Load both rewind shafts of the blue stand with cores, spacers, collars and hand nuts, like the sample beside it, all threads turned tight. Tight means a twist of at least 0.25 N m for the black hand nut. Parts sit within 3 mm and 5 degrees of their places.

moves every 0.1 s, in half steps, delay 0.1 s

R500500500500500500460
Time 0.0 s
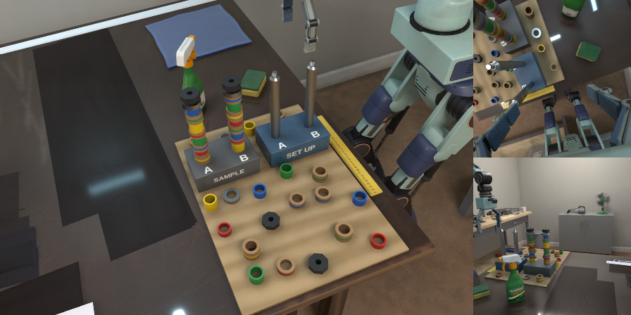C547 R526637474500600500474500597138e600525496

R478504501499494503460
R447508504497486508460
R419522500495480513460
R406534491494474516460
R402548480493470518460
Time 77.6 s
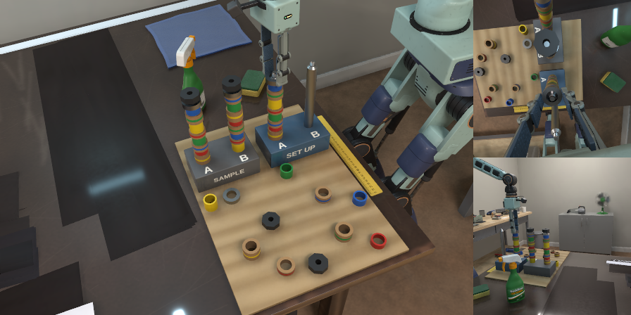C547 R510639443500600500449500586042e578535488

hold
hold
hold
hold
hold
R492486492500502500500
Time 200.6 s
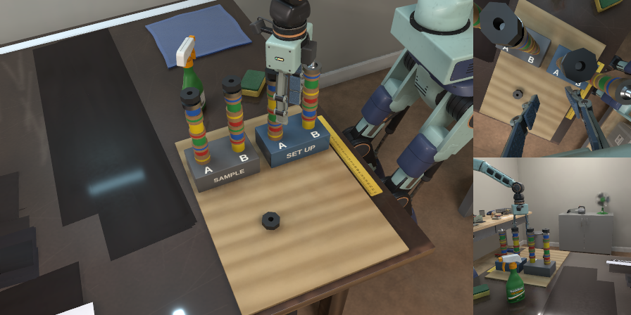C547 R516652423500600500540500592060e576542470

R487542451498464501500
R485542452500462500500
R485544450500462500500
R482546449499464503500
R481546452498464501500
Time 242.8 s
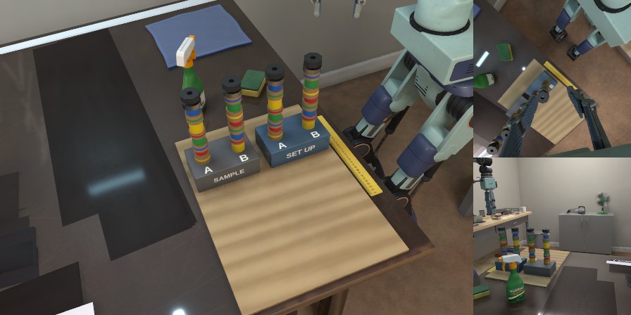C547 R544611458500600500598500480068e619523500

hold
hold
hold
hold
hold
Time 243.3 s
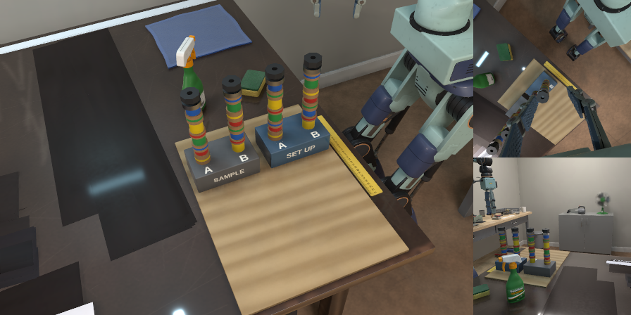C547 R544611458500600500598500480068e619523500

hold
hold
hold
hold
hold
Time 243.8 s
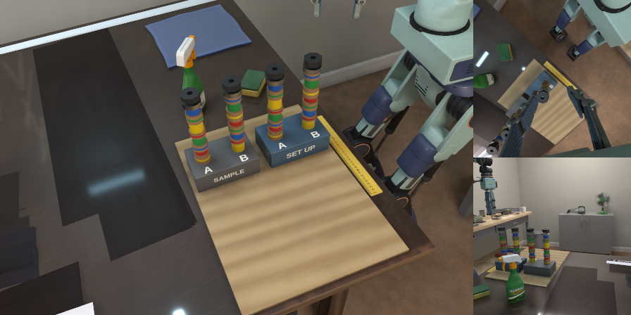C547 R544611458500600500598500480068e619523500

done
